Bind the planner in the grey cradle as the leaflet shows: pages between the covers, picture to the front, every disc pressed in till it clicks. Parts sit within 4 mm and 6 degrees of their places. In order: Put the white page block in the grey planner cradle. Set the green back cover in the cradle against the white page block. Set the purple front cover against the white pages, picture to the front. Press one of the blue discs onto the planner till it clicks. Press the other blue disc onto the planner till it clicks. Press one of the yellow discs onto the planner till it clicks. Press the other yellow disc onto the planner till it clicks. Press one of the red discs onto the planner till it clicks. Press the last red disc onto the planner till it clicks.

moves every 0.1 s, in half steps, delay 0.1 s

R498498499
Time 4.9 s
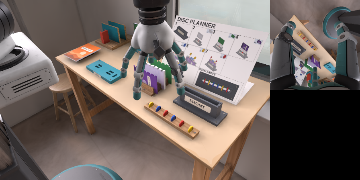C538 R505575360500600500438500579158t500410647i585472647m553573647r447573647l415472647e427447368

Ri502499499l498499499
Ri510497495l490497495
Ri519494490l481494490
Ri518494489l482494489
Ri517495487l483495487
hold
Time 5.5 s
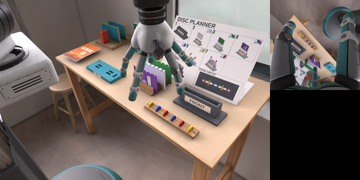C538 R504575360500600500438500579158t500410647i604466637m553573647r447573647l396466637e427447368

Ri509497492l491497492
hold
Ri504498496l496498496
R500500506500504500500t500504500m498497500r502497500
R499498516500508500500t500507500m496494500r504494500
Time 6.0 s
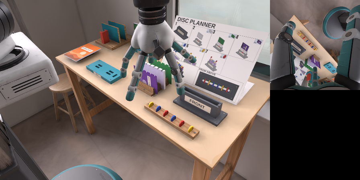C538 R504575360500600500438500579158t500410647i612463630m553573647r447573647l388463630e427447368

R500498532500516500500t500510500i501500499m494492500r506492500l499500499
R500496551500524500500t500510500m494492500r506492500
R501496563500530500500t500508500m494492500r506492500
R501496568500532500500t500506500m494492500r506492500
R501496568501534498500t500505500m494491500r506491500
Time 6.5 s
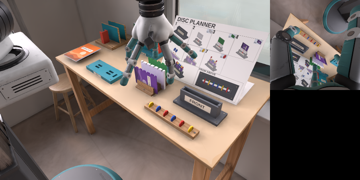C538 R505574373500600499456500590133t500425647i613463629m544560647r456560647l387463629e426447371

R502496566503534499500t500506500m494491500r506491500
R502496566502534501500t500507500m494491500r506491500
R501496568502534501500t500508500m493491500r507491500
R501496568500534500500t500508500m493491500r507491500
R501496568500534500500t500508500m493491500r507491500
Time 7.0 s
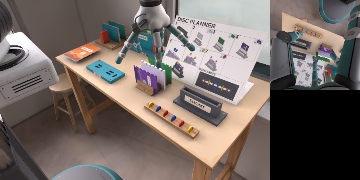C538 R506573392500600500488500599104t500435647i613463629m534547647r466547647l387463629e427447376

R501496568502534501500t500508500m493491500r507491500
R502496566503532499500t500508500m493491500r507491500
R502496566503532499500t500508500m493491500r507491500
R502496566502534501500t500509500m493490500r507490500
R500496565500534500500t500510500m493490500r507490500
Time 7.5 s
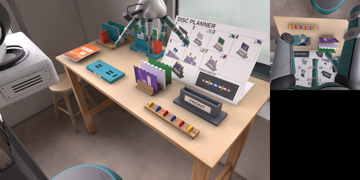C538 R507573411500600500520500598073t500448647i613463629m524533647r476533647l387463629e430449382

R501496568500534500500t500511499m493490499r507490499
R499496567502534501500t500511499m493490499r507490499
R500496565503534499500t500511500r503495500
R502496566503534499500t500511500m497496500r503496500
R502496566502534501500t500511500m498496500r503496500
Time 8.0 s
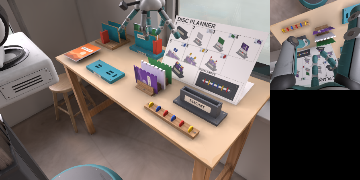C538 R507572430500600500551500586041t500465647i613463629m514520646r485521647l387463629e433451389

R503496564500532500500t500511500
R501496561500530500500t500504498i499500501m497496498r503496498l501500501
R501496549502526501500t500513493i495502504m491489493r509488493l505502504
R500496534502518501500t500502500i500500501m500500501r500500501l500500501
R499498516501510498500t500501500i501500500m500499500r501499500l499500500
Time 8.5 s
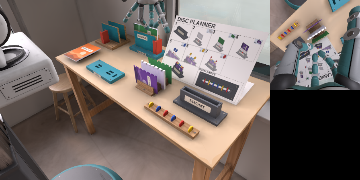C538 R508571447500600500573500569016t500481643i610464631m508512643r491512643l390464631e437455397

Rt500508496i497501502m496494496r504494496l503501502
R501498498502500501500t500498502i501500499m502503501r498503501l499500499
Rt500499501i500500499m500501500r499501500l499500499
Rt500492504i505498496m504507504r495507504
R499502496t500497502m502503502r498503502
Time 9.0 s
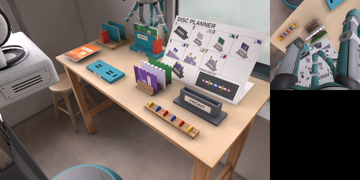C538 R508572449500600500574500567019t500481645i608465633m510513644r490513644l391465633e437456398

R499510496t500499502m503503502r498503502l496499496e500512500
R499524497e500528500
R499534497e500538500
R499544497l498499497e501542503
R499550497e505544504
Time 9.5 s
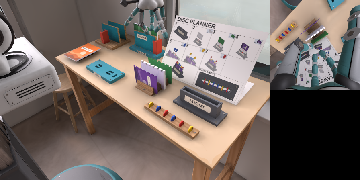C538 R508578448500600500574500567025t500479647i612463629m512516646r488516647l390465632e437461398

R499546497l498499498e503542503
R499536497l498499498e500540500
R499536497e500542500
R499540497l496499496e502542501
R501538498e500540500
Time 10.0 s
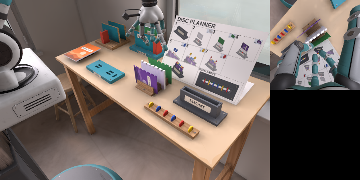C538 R508591448500600500574500567026t500479647i613463629m513517646r488516647l391465633e438472398

R501536498e500540500
R499536497e500540500
R499538497e500540500
R499538497e502542501
R499538497e500542500
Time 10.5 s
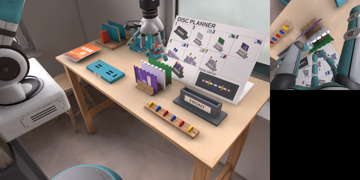C538 R508602448500600500574500567026t500479647i613463629m513517646r488516647l391465633e438484398

R499538497e500542500
R499536497e500540500
R501526498e496538499
R501514498e496526499
hold
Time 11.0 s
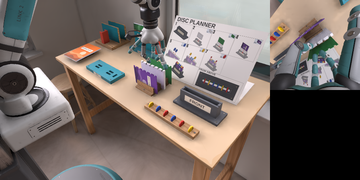C538 R508611448500600500574500567026t500479647i613463629m513517646r488516647l391465633e437495398

hold
hold
hold
hold
R499510496
R499524496
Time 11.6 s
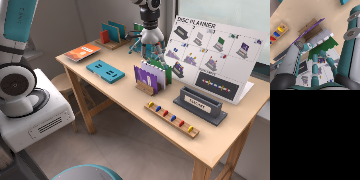C538 R508611448500600500574500567026t500479647i613463629m513517646r488516647l391465633e437496398

R499534497
R497538497498500499500t500502500m499499500r501499500
R497536497t500506500m497497500r503496500
R499528497
R499514496t500506500m497496500r503496500
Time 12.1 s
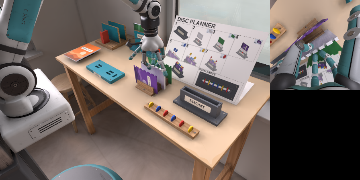C538 R508620448500600499574500567022t500481647i613463629m512516647r489515647l391465633e440498400

Rt500506500m497496500r503496500
R499498497t500506500m497496500r503496500
Rt500506500m497496500r503495500
Rt500503498m499499499r501498498
Rt500508494i498501502m497494496r504494495l498499498
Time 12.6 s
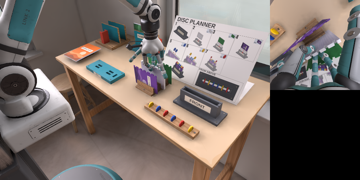C538 R508622448500600499574500567010t500489648i613463629m508512647r492511648l391465633e441499401

Rt500514491i494502505m494490493r507489492l501500501
Rt500517489m492488491r509487491l504501503
Ri494502505l506502504
Ri494502505l506502504
R499496496i494502505l506502504
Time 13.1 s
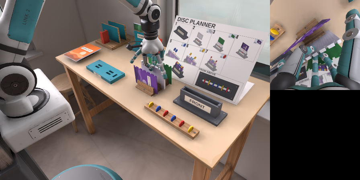C538 R508622448500600499574500567007t500490646i607465634m507510646r493510646l395466636e441499401

Ri494502504r507487492l507502504
Ri494502504l507502504
R501496498i494502504l507502504
Ri493502504l506502503
Rm494488493l506502503
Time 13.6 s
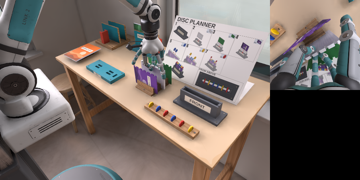C538 R508622448500600499574500567007t500490646i598468641m507510646r493510646l405469642e441499401

R499488497
R499472497i497501502
R501446496
R504418493
R519414475
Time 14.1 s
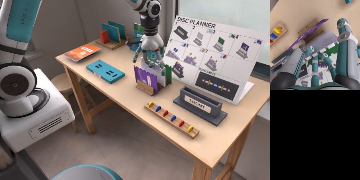C538 R508616448500600499574500567007t500490646i592470644m507510646r493510647l410471645e438497399

R544436449i501500499
R563464430
R572486420
R575498417i498501501m494488492r507487491
R573500416
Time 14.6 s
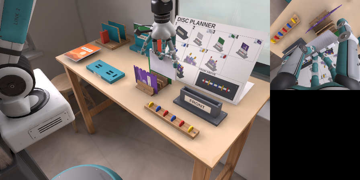C538 R521602434500600500574500567007t500490646i592470644m507510646r493510647l410471645e439495392

R573500416501500498500
R573500418
R572500420
R569500422
R559498433
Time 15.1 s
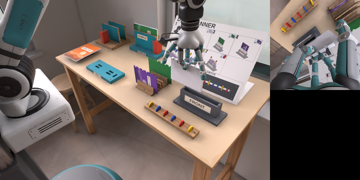C538 R541602411500600500574500567007t500490646i590471645m507510646r493510646l410471645e450501385

R541498452
R521498473
R507498490
Rr506487492
hold
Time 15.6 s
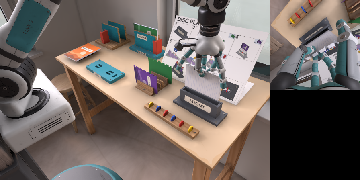C538 R552603400500600500574500567007t500490646i590471645m507510646r493510646l410471645e457505382

hold
hold
hold
R496498501
hold
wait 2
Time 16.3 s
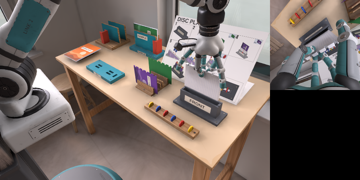C538 R551603400501600500574500567007t500490646i590471645m507510646r493510646l410471645e457505382

R498506499
R500518500497500501500
R501528498
R499532497m495488492r505486491
R496538499
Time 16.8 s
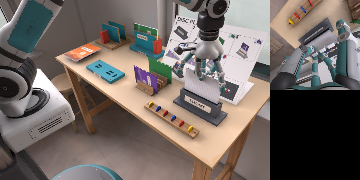C538 R552608400500600499574501567007t500490646i590471645m507510646r493510646l410471645e458507383

R498544499
R498546499
R498544499
R498532499
R498518499t500512493m496491495r504490494
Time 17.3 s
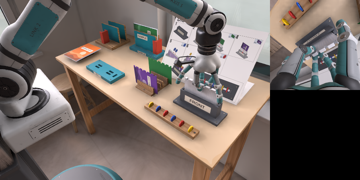C538 R552620400500600499574501567007t500490647i590471645m507510646r493510646l410471645e462510383

R496508499t500504498m499497498r501496498
R498502499t500499500m500501500r500501500
hold
Rm501500500r499500500
Rt500500499m501500500r499500500
Rt500497499m502502499r498502499
Rt500492499i508497496m505506499r495506499l492497496
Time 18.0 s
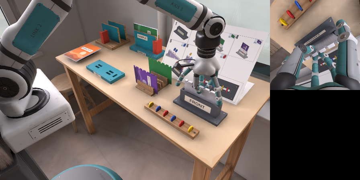C538 R552622400500600499574501567011t500487647i590471645m508512646r492512647l410471645e463511384

Rt500492500i513496492m505506500r496505500l487496493
Rt500495500i516495489m503504501r498503501l487496492
Rt500499501i514495489m501500502l487496491
Ri510496492l489496491
Rt500501500i506498495m499499500l492497493
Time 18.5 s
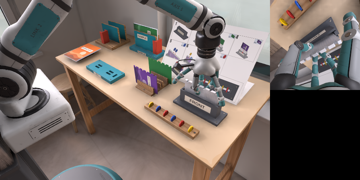C538 R552622400500600499574501567026t500479646i605466635m512517646r488516647l396466636e463511384

Ri504499497l495498496
hold
hold
R498482499
R496464501t500501500m500499500r501498500
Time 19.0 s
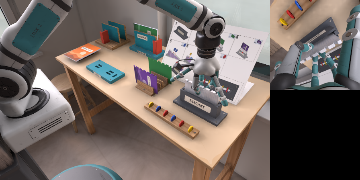C538 R551622400500600499574501567024t500480646i613463629m511516646r488516647l387463629e463511384

R487448515r501499500
R476442534501500498500t500506497i499500501m497496498r503495497l502501502
R460460559t500502500i500500499m499498500r501498500l500500499
R448486578503500497500t500504498i499500500m498497498r502497498l501500501
R443500587t500508496i497501502m496494496r505494496l505502504
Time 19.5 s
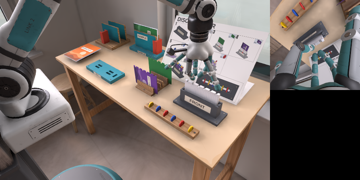C538 R545611410501600499574499567017t500484645i611464631m510513646r490513646l389464630e456505386

R442500588505500497500t500499501i503499497m500501501r500501501l499500499
R443500587505500497500t500501500i503499497m499499500r501499500l501500501
R443498587505500497500t500505497i501500499m497496497r503496497l505502504
R443500587505500497500t500498501i505499496m501502501r499501501l498499498
R443500585505500497500t500494504i507498493m502503503r497504503
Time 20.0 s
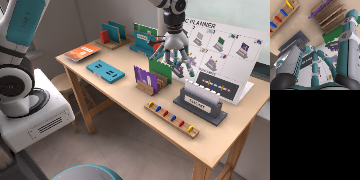C538 R530611435505600503574494567006t500490642i607465635m507509643r493509643l392465633e447500393

R444500583505498497500t500493504i507498493
R448498576505498497500i504499496
R463498557i502499498
R476500534503500499500
R489500515
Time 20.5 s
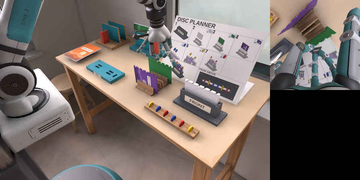C538 R517611455507600506574491567018t500483647i610465632m510514647r490514647l387463629e441498400

Ri504499496
hold
hold
Ri502499497
hold
R501498496i502499498
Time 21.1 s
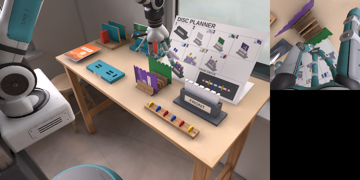C538 R516612456507600507574490567018t500483647i609465632m510513647r490514647l387463629e440498400

Ri502499498
hold
Ri504499496
hold
R499500496
R499508496i502499498
R499516497
R499524497
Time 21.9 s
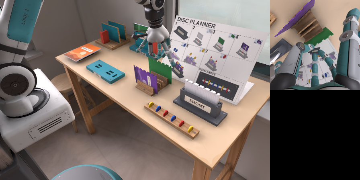C538 R517612456507600507573490567018t500483647i609465633m510513647r490514647l387463629e440498400

R499530497500502500500t500502500i504499496m499498500r501498500
R501528498t500505500m497496500r503496500
R498520499t500505500m497496500r503496500
R499508497t500505500m496495500r504495500
Rt500505500m496495500r504495500
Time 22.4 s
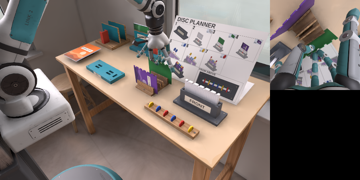C538 R517620456507600506574490566011t500487647i609465633m508511647r492511647l387463629e443501402

R501498498t500505500m496494501r504495500
Rt500505500m495494501r505494501
Rt500503498m495495498r505494499
Rt500507495i502499498m493493492r506493493l503501503
Rt500512492i499500501m491490489r509490489l506502505
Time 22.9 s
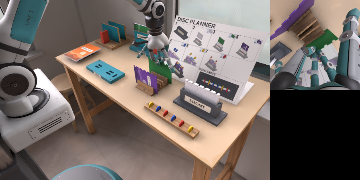C538 R517620456507600506574490566002t500492648i609465633m506506651r494507651l387463629e443501402

Rt500513491i496501503m490490489r509490489l506502505
Rt500511493i495502504l506502505
Ri495502504m491489491l506502505
R499496497i494502504l506502505
R499482497i494502504l506502504
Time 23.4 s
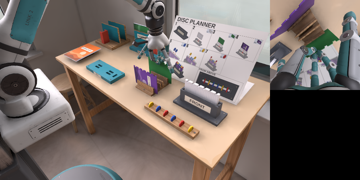C538 R517620456507600506574490566000t500494645i604466637m506506648r494507647l395466636e443501402

R499464497l506502504
R501438498i495501503l506502504
R502416494l507502504
R514412477
R526422458i498501501
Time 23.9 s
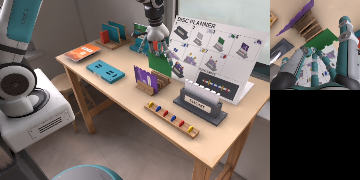C538 R517608456508600506574490566000t500494645i596469642m506506648r494507647l404469642e439497399

R541448438i498501501l503501501
R553474420
R557488413i498501501m490489491l503501501
R557492413
R557492415
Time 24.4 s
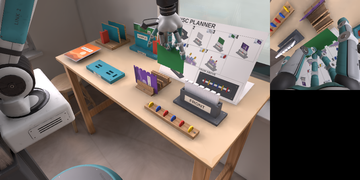C538 R529595438507600507574490566000t500494645i593470644m506506648r494507647l410470645e439495391

R555492415i498501501
R555490415
R555492415498500499500
R555492419
R550492424
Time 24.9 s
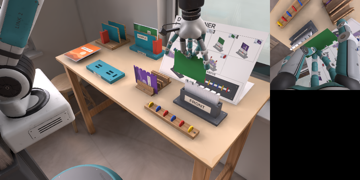C538 R544593415507600507574490567000t500494645i591471645m506506648r494507647l411471645e447498385

R537492443
R522494465
R509496484
hold
hold
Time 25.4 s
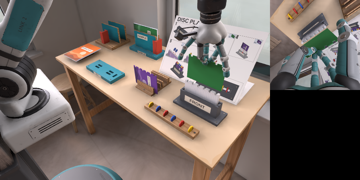C538 R553592402507600506574491567000t500494645i591471645m506506648r494507647l411471645e453501381

hold
hold
hold
R496498501
hold
hold
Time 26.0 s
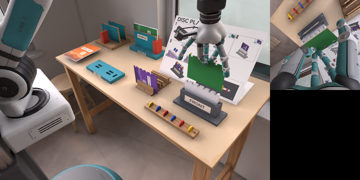C538 R553592402507600506574491567000t500494645i591471645m506506648r494507647l411471645e452501381

hold
R498510499i499500500r509490492
R499524497
R499534497497500501500
R497540497
